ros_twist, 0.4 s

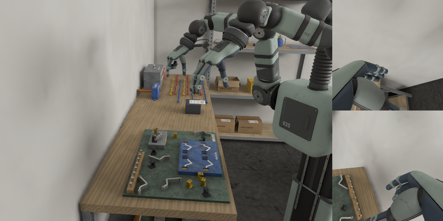R 444 -366 1337, 0 1 -100, 100 -6 0, 42, tips 13 1 106, 13 75 105, 5 36 62, -9 34 56. L 566 59 1415, 0 0 -100, -100 0 0, 81, tips 13 10 103, 18 -89 104, 3 -89 105, -11 -90 102. Base. Camera 951 604 1613, -40 -84 -38, -90 43 2

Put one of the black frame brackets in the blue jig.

right_twist: {linear: {x: 0.019, y: -0.083, z: -0.216}, angular: {x: -0.01, y: 0.01, z: -0.26}}
right_gripper: {position: 0.026}
right_thumb: {thumb_x: 0.000, thumb_y: 0.025, thumb_z: 0.000}
right_index: {index_x: 0.000, index_y: -0.017, index_z: 0.000}
right_middle: {middle_x: 0.000, middle_y: 0.000, middle_z: 0.000}
right_ring: {ring_x: 0.000, ring_y: 0.000, ring_z: 0.000}
left_twist: {linear: {x: 0.001, y: 0.000, z: 0.000}, angular: {x: 0.00, y: 0.00, z: 0.00}}
left_gripper: {position: 0.081}
left_thumb: {thumb_x: 0.000, thumb_y: 0.000, thumb_z: 0.000}
left_index: {index_x: 0.000, index_y: 0.000, index_z: 0.000}
left_middle: {middle_x: 0.000, middle_y: 0.000, middle_z: 0.000}
left_ring: {ring_x: 0.000, ring_y: 0.000, ring_z: 0.000}
cmd_vel: {linear: {x: 0.000, y: 0.000}, angular: {z: 0.000}}
